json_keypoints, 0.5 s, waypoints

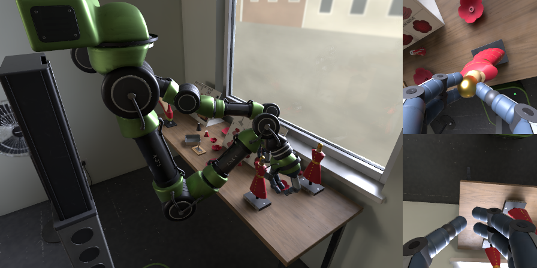R 477 -382 1188, 17 3 -98, -18 98 0, 7, tips 0 -13 145, 12 11 146, -12 11 147. L 666 -106 1077, 13 27 -95, -44 -85 -30, 14, tips 0 14 144, 12 -18 146, -12 -17 146. Base. Camera -54 -763 1737, 45 75 -49, 85 -52 -2
{"right": {"points": [456.5, -385.5, 1305.7, 479.5, -395.2, 1187.5, 474.8, -368.5, 1187.5], "thumb": [0.0, -12.8, 145.0], "index": [11.5, 11.5, 146.4], "middle": [-11.5, 11.3, 146.7]}, "left": {"points": [649.5, -138.1, 1191.4, 658.0, -120.6, 1071.7, 673.1, -91.5, 1082.0], "thumb": [0.0, 14.0, 144.1], "index": [11.5, -17.5, 146.3], "middle": [-11.5, -17.3, 146.5]}, "base": [0.0, 0.0, 0.000]}

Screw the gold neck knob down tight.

{"right": {"points": [456.3, -385.0, 1305.9, 479.3, -394.8, 1187.7, 474.5, -367.9, 1187.7], "thumb": [0.0, -12.7, 145.0], "index": [11.5, 12.4, 146.6], "middle": [-11.5, 11.3, 146.4]}, "left": {"points": [635.9, -125.1, 1192.2, 656.8, -109.7, 1074.6, 673.0, -98.6, 1080.7], "thumb": [0.0, -8.9, 131.9], "index": [11.5, 4.1, 137.3], "middle": [-11.5, 4.9, 136.8]}, "base": [0.1, 0.1, 0.000]}
